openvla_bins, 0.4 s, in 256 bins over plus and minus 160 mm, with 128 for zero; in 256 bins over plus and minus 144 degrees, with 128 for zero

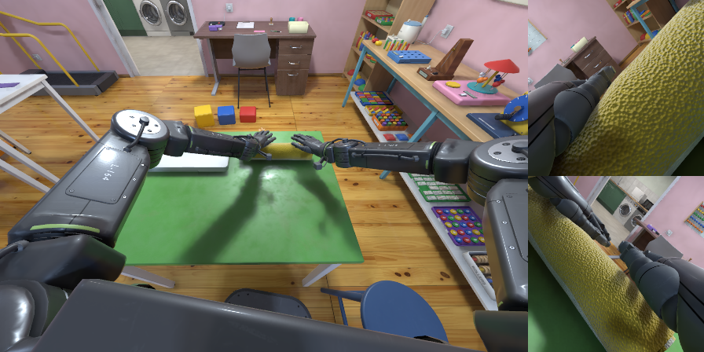R 151 -77 696, -23 39 89, -42 -87 27, 25, tips 46 87 62, 23 120 82, 4 129 85, -15 123 81, -33 103 71. L 4 -110 769, 16 38 91, -29 90 -32, 24, tips 47 -87 63, 22 -117 85, 4 -128 86, -15 -122 81, -33 -103 71. Base. Head 8 52. Camera 546, 0 -62 -78

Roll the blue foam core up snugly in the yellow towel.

132 132 151 128 127 127 78 128 128 129 128 128 128 128 128 128 128 128 128 128 128 128 128 109 135 128 128 128 78 127 128 128 128 128 128 128 128 128 128 128 128 128 128 129 128 128 128 128 128
